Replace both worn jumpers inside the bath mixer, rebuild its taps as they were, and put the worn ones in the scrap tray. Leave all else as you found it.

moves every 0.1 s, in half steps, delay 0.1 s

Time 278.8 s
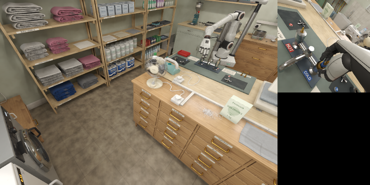C542 R700672613502600501461501408035t521538677i534594678m509594678r486558589l469556580e797574683

R502496499499548503500r500500503l501500502
R502496499499542503500l501500502
R500498500501540502500r500499502l501500502
R500498500501536502500
R500498500501534502500
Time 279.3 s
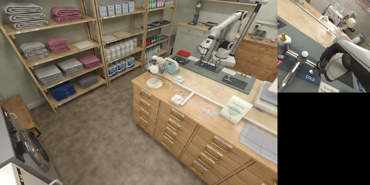C542 R700672613502600500425501434035t521538677i534594678m509594678r486558593l470556584e806573687

R500496500501534502500
R499498498501534502500
R502500499501538502500
R502500499503542501500
R500498500503546501500
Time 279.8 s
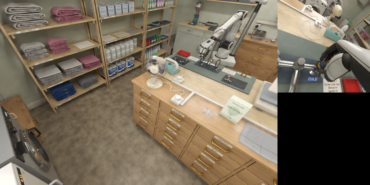C542 R700672613501600499407501464035t521538677i534594678m509594678r486557594l470556584e808573688

R497498499501556502500
R499498498501566502500
R499498498502576499500
R499500498502588499500
R499500498502596499500
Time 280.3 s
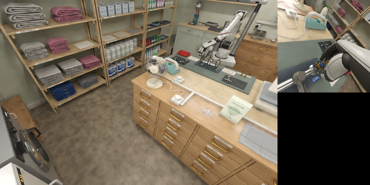C542 R700672613500600499402501520035t521538677i534594678m509594678r486557594l470556584e802574682

R499500498502598499500
R500502500501600497500
R500502500503600497500
R500502500503602497500
R499502498500600496500
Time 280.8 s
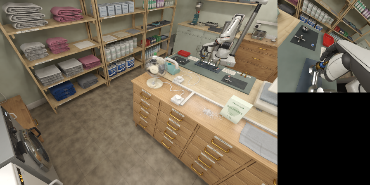C542 R699671612499600499459500591035t521538677i534595678m509594678r486557594l470556584e785581661

R500502500498602496500
R501504502498604496500
R501502502498602496500
R501502502498602496500
R501500502497596499500
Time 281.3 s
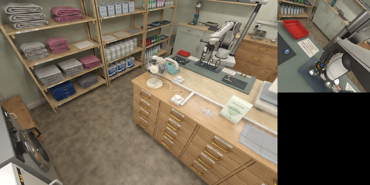C542 R699672612499600500553500585035t521538677i534595678m509594678r486557594l470556584e765595649

R501500502497586499500
R501498502497574497500
R501498502497558497500
R503498501497538499500
R503498501496516500500
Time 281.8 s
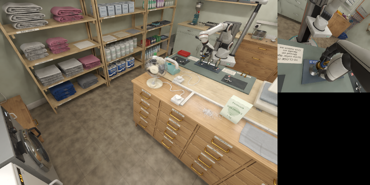C542 R699672612500600502597500525035t521538677i534595678m509594678r486557594l470556584e755599654

hold
R501496502498500501500
hold
hold
Rt500505500i500495500m500495500
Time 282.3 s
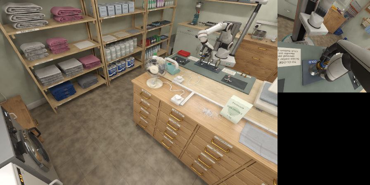C542 R699672612500600500598500518035t521538677i534595678m509594678r486557594l470556584e755598655

hold
Rt500505500i500495500m500495500
R503498501500498500500t500499500i500499500m500499500
Rt501508498i499496499m500497499r500500499l500500499
R503500501500496500500t501516496i498492498m500493497r500500496l501500496
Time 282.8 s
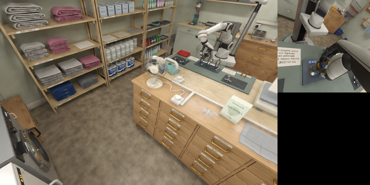C542 R699672612500600500598500519028t521541677i534591678m509590678r486557594l470556584e756598655

R501500502500494500500t502522494i498489497m499490496
R503498501500490500500t502521494r500500496l501501496
R503498501500476500500t502522493i499488496m499490496r500500496l501501496
R503498501500460500500r500500496
R503498501500440500500t501521494r500501496l500501497
